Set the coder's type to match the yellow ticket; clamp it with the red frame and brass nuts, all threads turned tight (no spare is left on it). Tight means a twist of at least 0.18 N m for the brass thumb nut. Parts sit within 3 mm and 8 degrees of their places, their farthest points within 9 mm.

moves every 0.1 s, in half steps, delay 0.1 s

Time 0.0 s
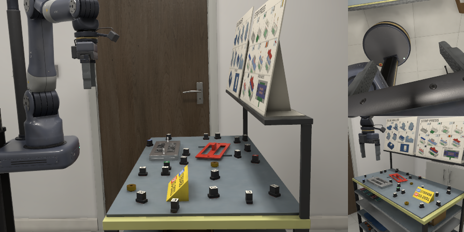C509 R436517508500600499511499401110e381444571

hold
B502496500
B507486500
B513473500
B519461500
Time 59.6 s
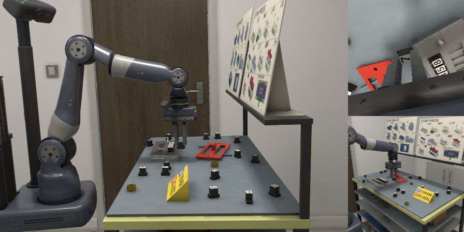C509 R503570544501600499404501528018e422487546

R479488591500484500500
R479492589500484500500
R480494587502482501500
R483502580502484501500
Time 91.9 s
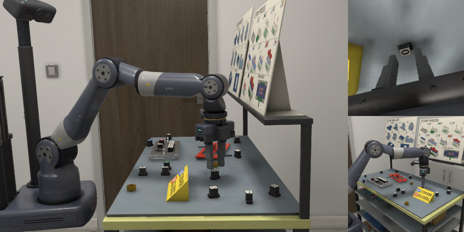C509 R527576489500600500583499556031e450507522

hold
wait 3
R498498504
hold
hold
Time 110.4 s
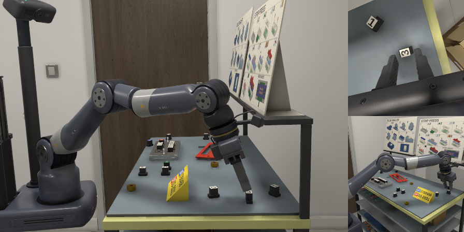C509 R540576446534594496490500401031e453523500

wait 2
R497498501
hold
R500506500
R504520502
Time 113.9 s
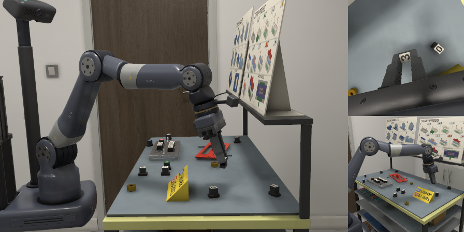C509 R529566473528595489461501408018e440500520

R457486599502532505500
R457488599502534505500
R457490599503534504500
R457490599501532503500
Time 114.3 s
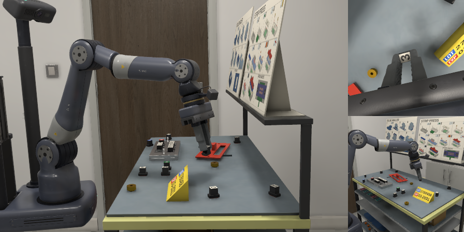C509 R520563494522596484440501420018e430491533

R457492599501532503500
R458496602499534502500
R459498600499534502500
R457498599500534500500
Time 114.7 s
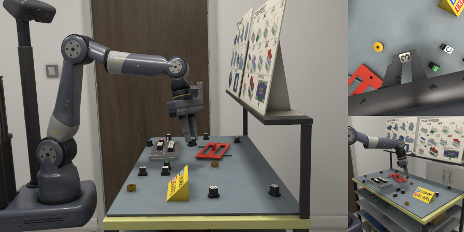C509 R511562516516596479422500438018e420487542

R458500598500534500500
R457502599497534501500
R459506600497532501500
R457506599498532499500
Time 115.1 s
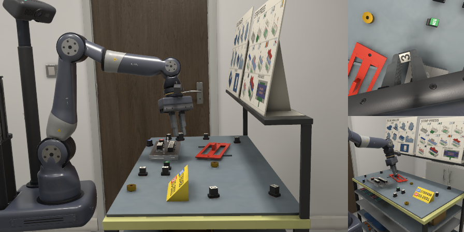C509 R502562538510596475409499459018e414485548

R457508599496534498500
R458510598496534498500
R459514596496532498500
R461516592496532498500
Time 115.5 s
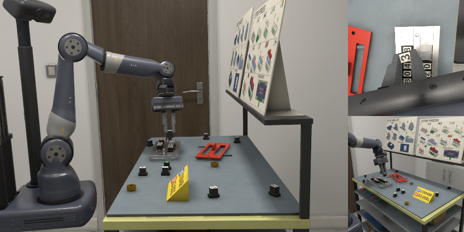C509 R493564560505595470402500482018e413485553

R464520585496530498500
R473524565496522498500
R482526540498512499500
R492520518500506500500
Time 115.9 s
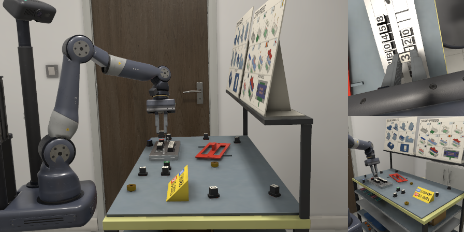C509 R485568578500594466400501503018e416486559

hold
R498502499
R499500497
hold
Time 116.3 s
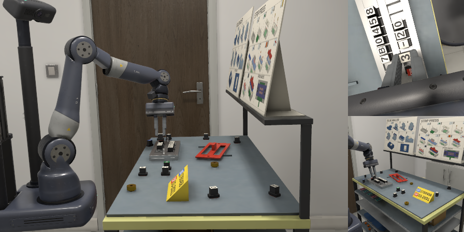C509 R484571581499594466400501506018e417487560

hold
hold
R500500496
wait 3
R499518497
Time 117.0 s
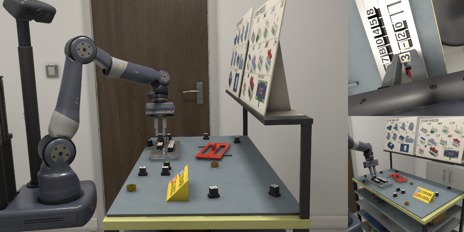C509 R484571580499594466400501506018e417487560

R499534497
R499532497
R498520499
R500514500
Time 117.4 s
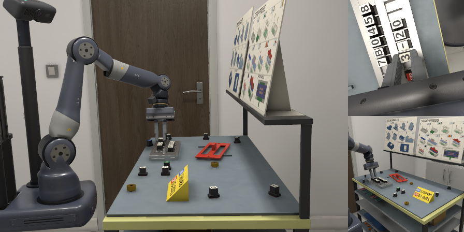C509 R484576580499594466400501506018e418487561

R501510498
R499506497
hold
hold
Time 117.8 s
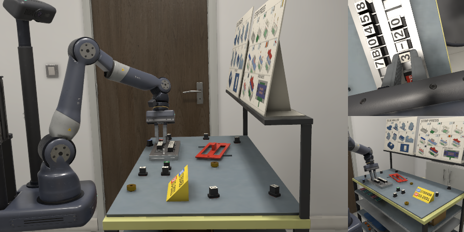C509 R484579580499594466400501506018e419488562

R500500500502500501513
hold
hold
hold
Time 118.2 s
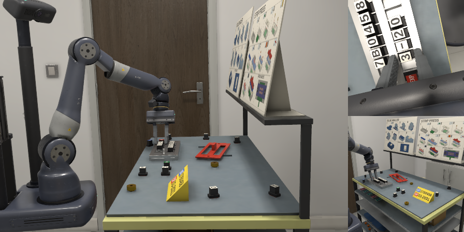C509 R485579580499594466400501506030e419488562

R498496499
R500478504502496501500
R502460517504488505500
R507454550511470508500
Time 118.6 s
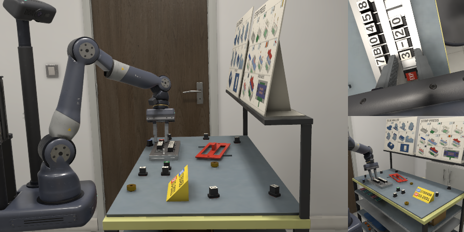C509 R485577581499594467400500504031e419487561

R512460582518452512500
R515474602522440514500
R515486609522434514500
R516498612524432511500
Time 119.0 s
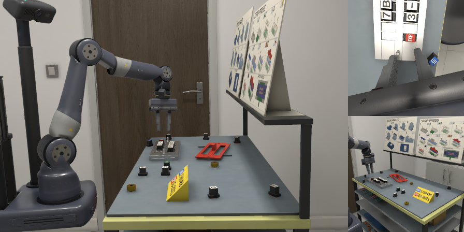C509 R487569600500598479406493466031e420488564

R515508609523434508500
R514518599522438505500
R513528589521444503500
R508532559515462501500
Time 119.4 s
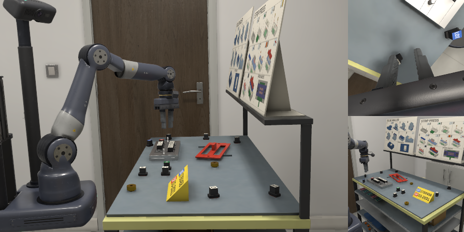C509 R490570620500600493430495429031e426493573

R504530530507482499500
R503518511503492499500
hold
hold
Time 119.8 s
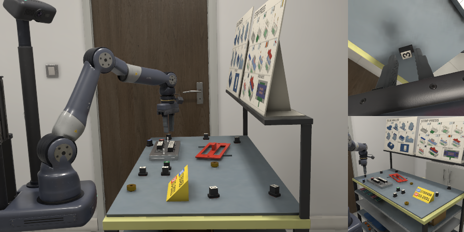C509 R492576629500600500445500417031e429496577

hold
hold
R499512497
R499526497503502499500
R499528497
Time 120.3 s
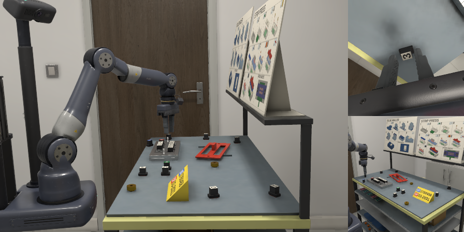C509 R492578629501600500445500417031e429496577

R497520496
hold
R499502497
hold
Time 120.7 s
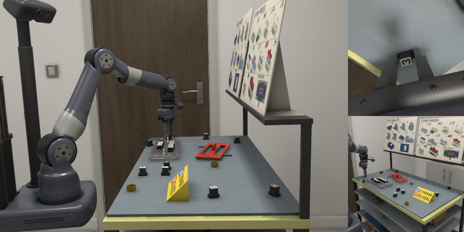C509 R492582629501600501444501417031e430496577

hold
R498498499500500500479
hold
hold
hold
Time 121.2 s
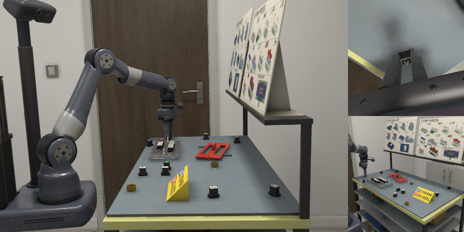C509 R492582629501600501444501417018e430496577

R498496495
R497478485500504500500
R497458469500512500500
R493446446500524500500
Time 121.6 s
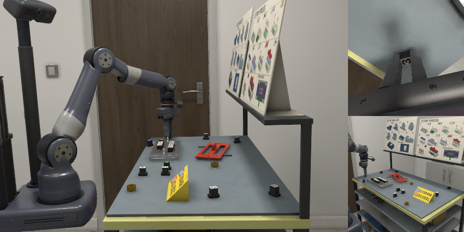C509 R492579627501600501442501418018e429496576

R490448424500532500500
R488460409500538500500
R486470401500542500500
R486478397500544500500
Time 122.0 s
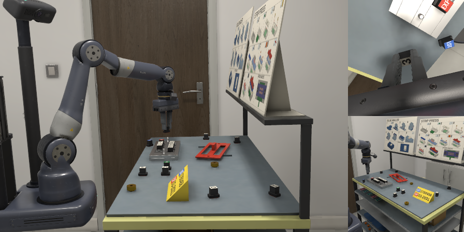C509 R490570610501600501424502436018e422490566

R485480394497546501500
R486484392497546501500
R486488397500546500500
R487496395500546500500
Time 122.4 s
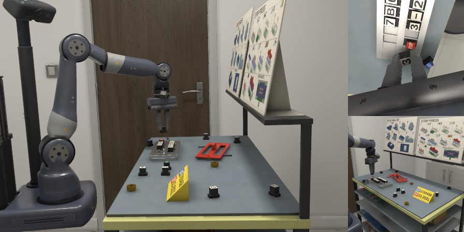C509 R487566588501600501406501465018e413485556

R487502395500544500500
R488510405498540499500
R488518418498536499500
R492526443499524502500
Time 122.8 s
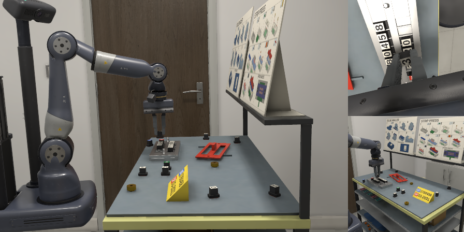C509 R484567566502600501400502497018e405483549

R498526471499512502500
R499518490
hold
hold
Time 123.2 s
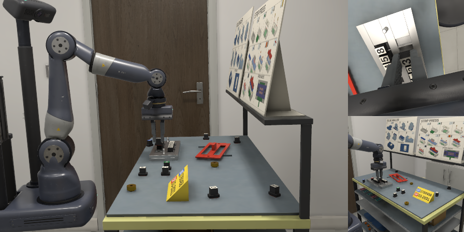C509 R483572560501600500400501506018e405483548

hold
hold
R500516500501502498500
R500532500
R500530500
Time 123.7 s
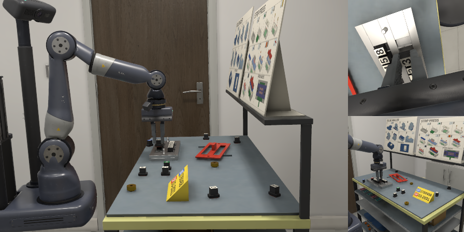C509 R483574561501600500400501506018e405483548

R500520500
R498516499
R499512497
R501506498
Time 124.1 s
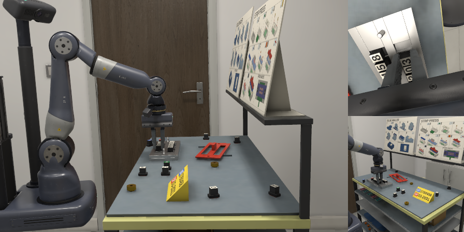C509 R483579561501600501400501506018e407484548

hold
hold
R498500499500500500510
hold
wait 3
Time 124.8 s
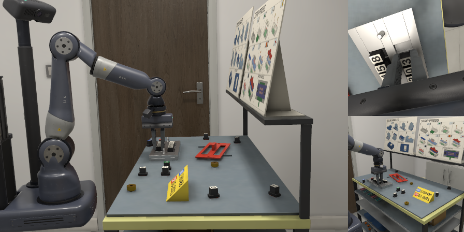C509 R483579561501600500400501506020e408484549

hold
R502488496500496500500
R507468492498490499500
R517460477493474496500
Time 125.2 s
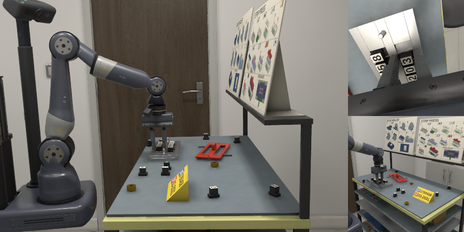C509 R484578560501600500400501504028e408484548

R529466459487452495500
R539476446482436495500
R543480442480428496500
R544484440478428499500
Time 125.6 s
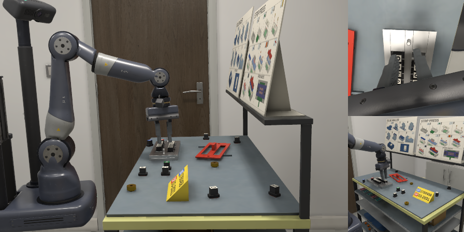C509 R490571551507599491406503466028e408484548

R543486442477428501500
R543490442476428503500
R544490440475428504500
R544492440473430508500
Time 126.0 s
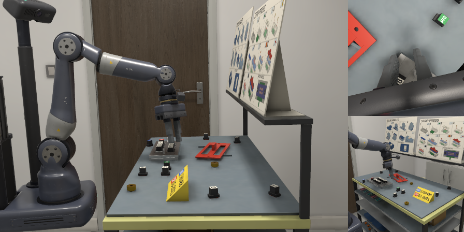C509 R499568540512597481432494427028e412484547

R544494440470430509500
R543494442469432510500
R543494442469432515500
R543496442468432517500
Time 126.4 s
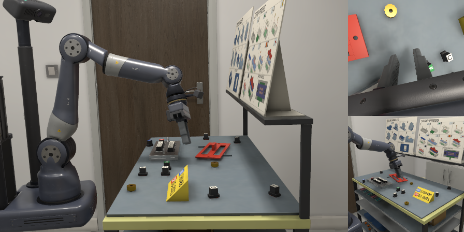C509 R510567526520592467484470406028e417486546

R543500442467434518500
R544500440464434519500
R544502440463436521500
R543502442464438524500
